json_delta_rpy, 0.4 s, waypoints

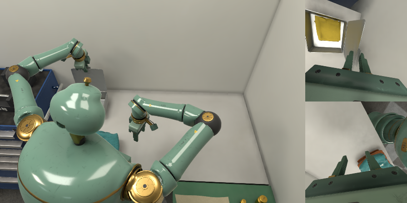R 355 -31 202, -2 5 -100, -100 -3 1, 55. L 570 452 263, 31 16 -94, 85 40 35, 18. Base. Camera -177 -402 1131, 59 33 -74, 48 -88 -1

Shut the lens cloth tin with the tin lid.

{"right": {"position": {"x": -0.6, "y": -0.5, "z": -0.5}}, "left": {"position": {"x": -22.0, "y": -11.9, "z": 0.0}, "rotation": {"roll": 0.5, "pitch": -1.2, "yaw": 0.0}, "grip": 0.14}, "base": {"forward": 0.2, "left": 0.2, "turn_left": 0.0}}
